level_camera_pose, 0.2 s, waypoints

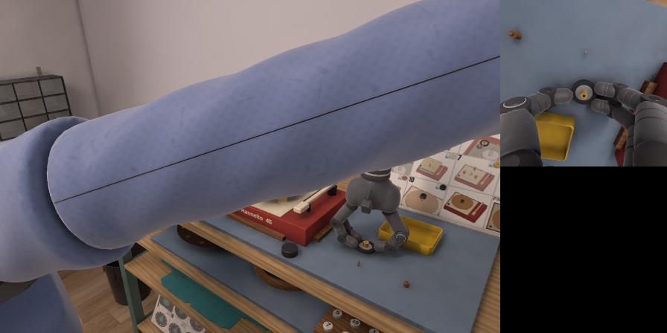R 252 485 662, -1 100 0, -86 -1 52, 31, tips 0 -29 159, 15 26 161, -15 24 160. Base. Camera 506, -1 39 92, 100 3 0
R563621416499600500414499552031t500500500i500500500m500500500 B500500500

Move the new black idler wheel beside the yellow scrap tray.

R563622415499600500414499552016t500511494i500490496m500492497
